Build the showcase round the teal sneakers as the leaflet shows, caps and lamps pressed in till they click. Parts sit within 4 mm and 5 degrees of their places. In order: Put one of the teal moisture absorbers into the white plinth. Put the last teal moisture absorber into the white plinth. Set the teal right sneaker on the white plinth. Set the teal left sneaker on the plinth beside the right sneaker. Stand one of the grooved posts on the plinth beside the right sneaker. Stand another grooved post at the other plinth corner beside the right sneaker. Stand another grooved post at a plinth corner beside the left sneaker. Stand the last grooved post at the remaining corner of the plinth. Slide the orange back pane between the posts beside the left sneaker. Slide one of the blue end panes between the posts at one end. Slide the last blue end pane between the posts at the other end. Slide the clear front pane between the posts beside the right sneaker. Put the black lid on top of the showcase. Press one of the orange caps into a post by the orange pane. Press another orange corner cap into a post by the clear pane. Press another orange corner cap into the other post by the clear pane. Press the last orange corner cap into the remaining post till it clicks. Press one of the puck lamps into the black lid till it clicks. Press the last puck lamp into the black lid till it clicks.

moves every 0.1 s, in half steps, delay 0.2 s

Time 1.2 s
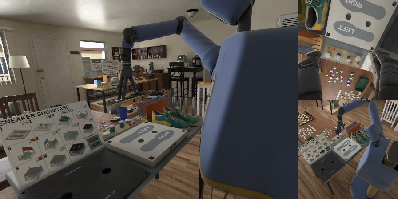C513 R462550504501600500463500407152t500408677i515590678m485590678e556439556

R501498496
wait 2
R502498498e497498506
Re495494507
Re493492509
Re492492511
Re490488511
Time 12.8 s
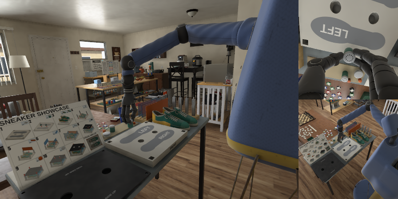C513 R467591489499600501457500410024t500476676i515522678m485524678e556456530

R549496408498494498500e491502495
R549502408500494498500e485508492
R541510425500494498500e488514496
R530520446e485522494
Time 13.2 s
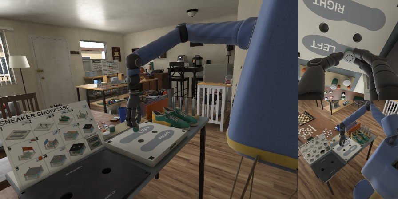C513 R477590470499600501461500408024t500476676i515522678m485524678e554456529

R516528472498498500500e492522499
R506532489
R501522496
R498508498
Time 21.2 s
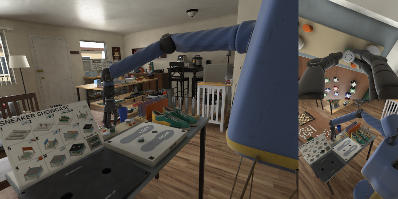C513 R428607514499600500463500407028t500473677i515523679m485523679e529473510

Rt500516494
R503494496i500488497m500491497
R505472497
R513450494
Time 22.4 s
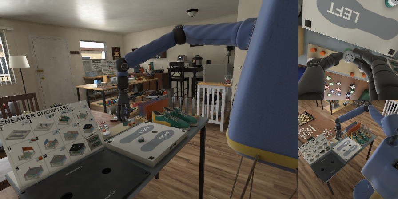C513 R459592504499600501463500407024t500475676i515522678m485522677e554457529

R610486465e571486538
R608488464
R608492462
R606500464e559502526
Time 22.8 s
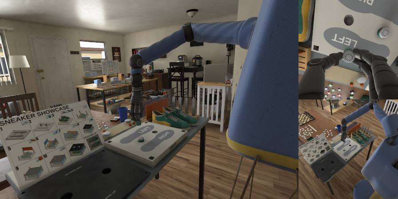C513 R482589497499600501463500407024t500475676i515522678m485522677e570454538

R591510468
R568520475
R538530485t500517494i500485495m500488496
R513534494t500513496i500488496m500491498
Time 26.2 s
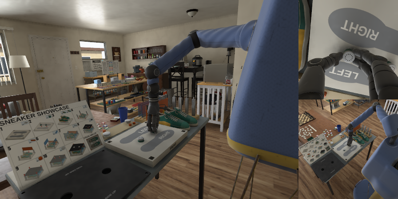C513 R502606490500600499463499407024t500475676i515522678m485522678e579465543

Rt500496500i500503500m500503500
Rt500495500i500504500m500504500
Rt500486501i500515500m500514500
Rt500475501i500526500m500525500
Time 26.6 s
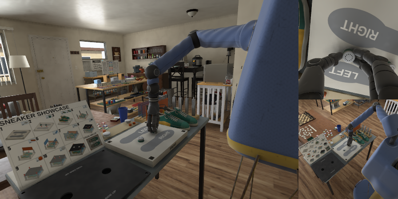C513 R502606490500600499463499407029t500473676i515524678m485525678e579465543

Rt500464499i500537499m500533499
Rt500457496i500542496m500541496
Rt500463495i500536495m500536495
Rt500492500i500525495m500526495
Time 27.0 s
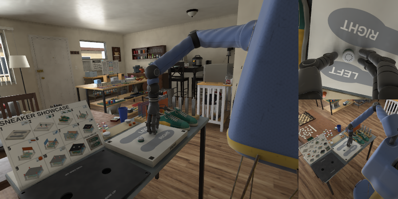C513 R502606490500600499463499407084t500445676i515552678m485551678e580465543

R500494498t500509503i500497502m500498502
R500474498t500515504i500486504m500486504
R502450498500502500500t500509502i500484504m500484504e516470502
R509430507i500490502e528456504
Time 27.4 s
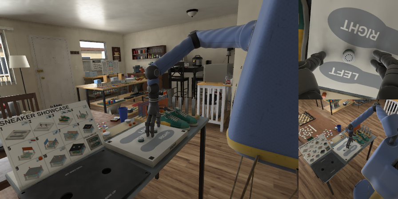C513 R503606490500600499463499407123t500430676i515576675m485576675e580464544

R517422523500504500500e545452508
R527422542500508500500e563456513
R538426558500512498500e578462517
R545434569500512498500e588468518
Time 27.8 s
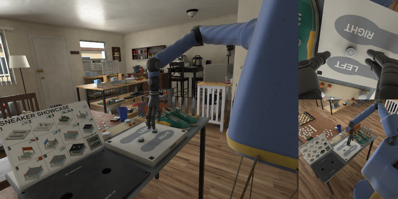C513 R505591494499600499461499408105t500436677i515563678m485563678e590454545

R546444575500512498500e587476516
R552452580502514498500e589482514
R552460580502516498500e587488512
R554472580502516498500e580496509
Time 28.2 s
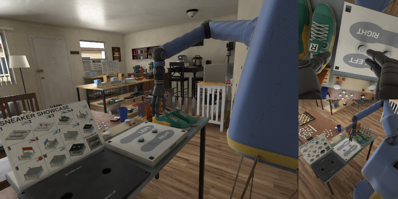C513 R514579510499600499453499412104t500436677i515563678m485563678e609447548

R551484582502514498500e576504508
R540508564502512498500e553518509
R527528542502508498500e529524508
R511538520e507524507
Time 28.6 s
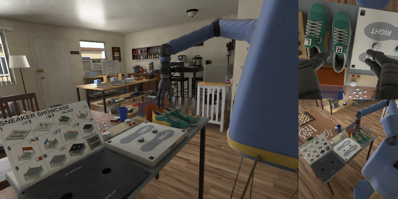C513 R526574527499600500443499418104t500436677i515563678m485563678e624448550

R503534505e499524506
R501520496500500500500e499516504
R501506494e502508502
R501498496e500502500
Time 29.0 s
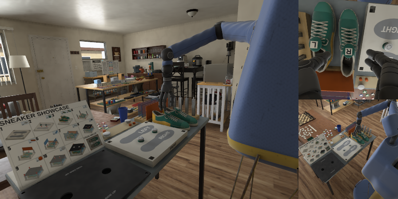C513 R528582531500600500442500419104t500436677i515563678m485563678e625452551

hold
R500498498
hold
hold
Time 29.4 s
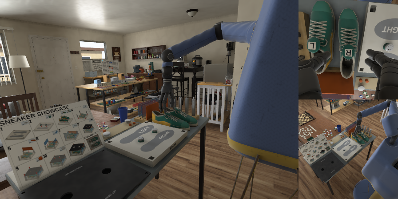C513 R528583531500600500441500419104t500436677i515563678m485563678e625452551

hold
R501522496t500502500i500495500m500494500
R501550496
R500570498t500502500
R500574498t500503500
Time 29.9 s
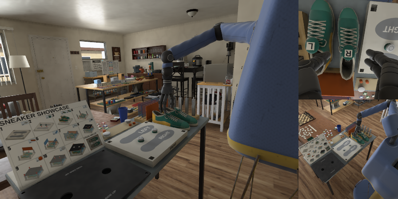C513 R528588531500600500441500419100t500437677i515560678m485559678e623455552

R501562496t500503500
R501546494i500496500m500497500e503556508
R501534496i500499500m500500501
R502530498t500503500i500497500m500497500
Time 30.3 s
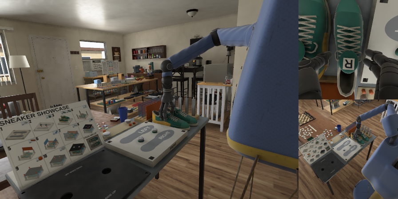C513 R528601531500600500442500419095t500440677i515558678m485557678e621464553

R500516498t500501500i500501500m500501500
hold
hold
hold
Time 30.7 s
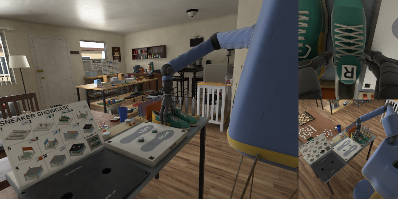C513 R528606531500600500441500419093t500442677i515557678m485557678e621468553

Rt500504500i500495500m500495500
hold
Rt500504500i500495500m500495500
Rt500504500i500495500m500495500
Rt500504500i500495500m500495500
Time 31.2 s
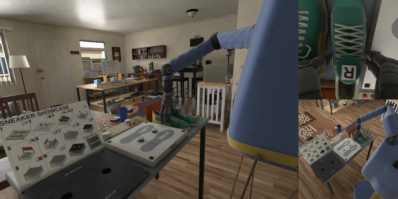C513 R528606531500600500441500419085t500445677i515553678m485553678e621468553

Rt500504500i500495500m500495500
Rt500505500i500495500m500495500
Rt500505500i500501500m500499500
Rt500505500i500501500
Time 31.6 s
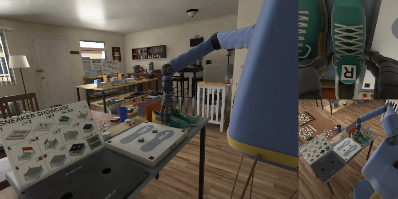C513 R528606531500600500441500419076t500450677i515549678m485548678e621468553

Rt500501500i500499500m500499500
Rt500510498i500490499m500490499
Rt500521496i500481498m500481498
Rt500529493i500476496m500475496
hold
R500484498t500530492i500476495m500475495
R500460498i500476496
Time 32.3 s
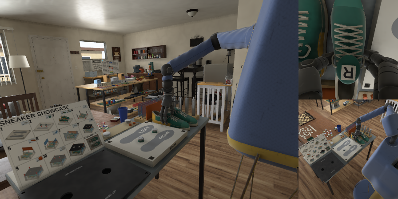C513 R528606531500600500441500419070t500454676i515547678m485546678e621468553

R497438490500496500500
R493428475500488500500e499464494
R487432462502478500500
R483448447500468498500
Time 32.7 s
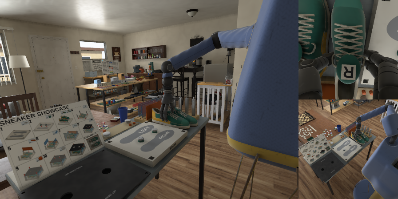C513 R528598530500600500443499418070t500454676i515547678m485546678e623463553

R482462441500464498500
R480474439500462498500
R482478439500462498500e464484495
R482482439498462498500e459482492
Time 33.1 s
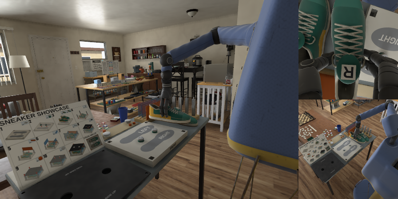C513 R524588518500600500467500405070t500454676i515547678m485546678e617458552

R482484439498462500500e459486490
R482486439500464500500e463494493
R482486437500462500500e459492490
R482488439500462498500e455490490
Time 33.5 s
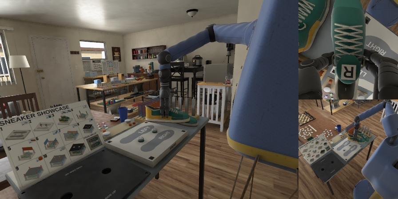C513 R520585507500600500492500400070t500454676i515547678m485546678e608454550

R482490441500464498500e455494490
R480490439498464500500e452494485
R480494437498462500500e452496485
R482494439500462500500e454496486
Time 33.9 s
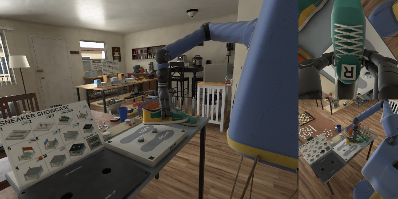C513 R517584495500600500519500402070t500454676i515547678m485546678e597452547

R482496439500462500500e452496483
R482496439500462500500e448496481
R482498439500464500500e446498479
R482500439500462500500e450500481
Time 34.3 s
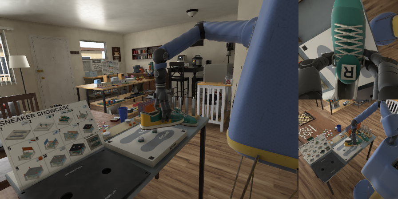C513 R512584482500600500546500411070t500454676i515547678m485546678e585450543

R482504437500462498500e444504478
R482504439500462498500e446504479
R484510443500466500500e449508477
R486516454500472500500e458512482
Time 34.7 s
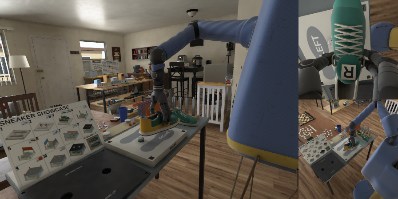C513 R508585469501600500569499427070t500454676i515547678m485546678e573450538

R492524469500482500500e471518490
R496532485500492500500
R501528494
R500514498
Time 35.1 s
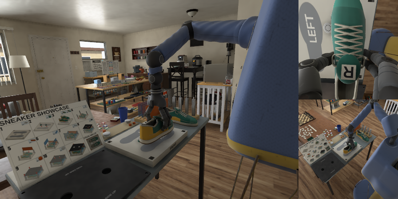C513 R506591461501600500581499441070t500454676i515547678m485546678e565453535

hold
hold
hold
hold
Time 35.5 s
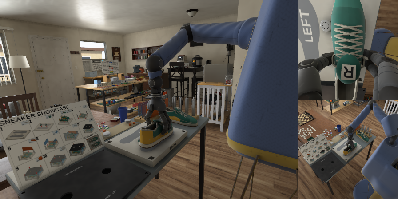C513 R506593461501600500581499441070t500454676i515547678m485546678e565455535

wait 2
R500506498
R499516496502498498500
R499518496
R499512496
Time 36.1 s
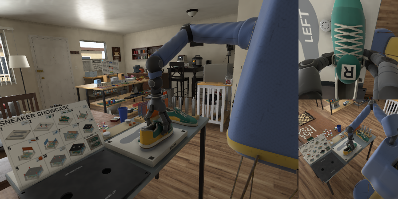C513 R506595461501600500581499441070t500454676i515547678m485546678e564457535

hold
hold
R501500496t500523496i500482497m500481497
Rt500508499i500494499m500494499
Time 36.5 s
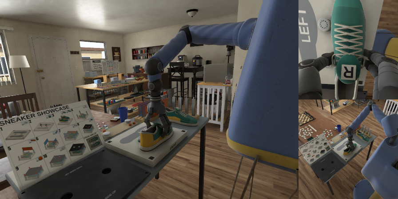C513 R506597461501600500581499442070t500454676i515547678m485546678e563458534

Rt500499500i500501500m500501500
Rt500498500i500502500m500502500
Rt500497500i500503500m500503500
R500498498t500497500i500504500m500504500
Rt500487500i500512500m500512500
Rt500485500i500513500m500514500
Rt500488500i500510500m500511500
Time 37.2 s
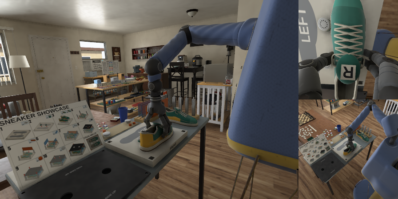C513 R505598461501600500581499442079t500449676i515551678m485550678e562458534

Rt500495500m500505500
hold
hold
R501494496
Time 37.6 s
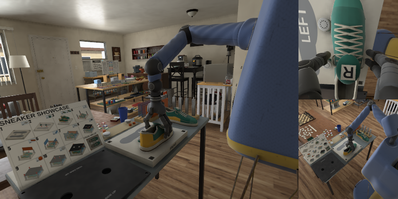C513 R506597461501600500581499442104t500436677i515562678m485562678e562458534

R501472496
R500448498e514464500
R500434498e520450501
R502432498500502500500
R505430507500506500500
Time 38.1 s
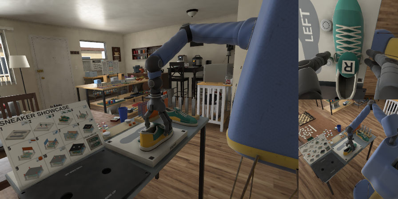C513 R506591461501600501581499442104t500436677i515563678m485562678e565451534

R511434520500510498500
R522446545500522498500
R531462565500534500500e584484534
R538474576500538500500e594492537
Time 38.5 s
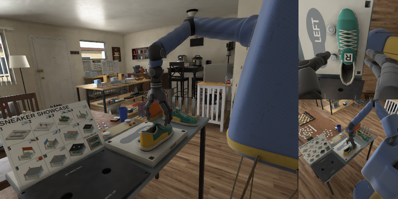C513 R507577465501600501578499437104t500436677i515563678m485562678e574443536

R540480576500538500500e592498533
R540484576500538500500e593504531
R538486576500538500500e591508529
R538488576500540500500e588510524
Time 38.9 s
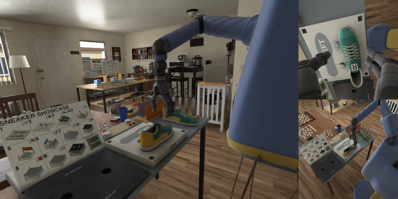C513 R515572481501600500557499418104t500436677i515563678m485562678e594442543

R538490578502540500500e582512519
R537492580502540500500e582512517
R538494578500538498500
R540494578500538500500
